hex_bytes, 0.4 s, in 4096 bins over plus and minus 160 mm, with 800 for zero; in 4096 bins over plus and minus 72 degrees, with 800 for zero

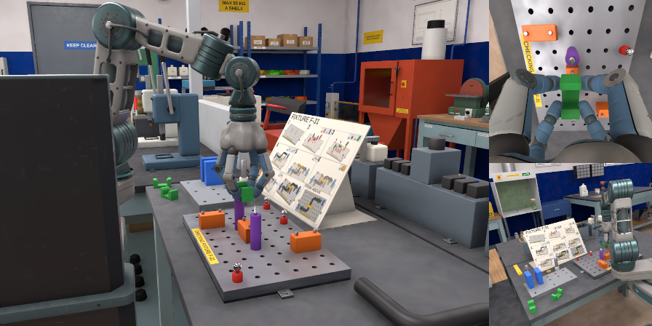R -5 261 891, 0 100 0, 88 0 -47, 39, tips 0 -29 156, 29 0 156, 0 29 156, -29 0 156. Base. Camera 401, 0 22 98, 100 1 0

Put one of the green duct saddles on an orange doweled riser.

7D1875A0380B8007D9D90800800800800800800800800800800800800800800800
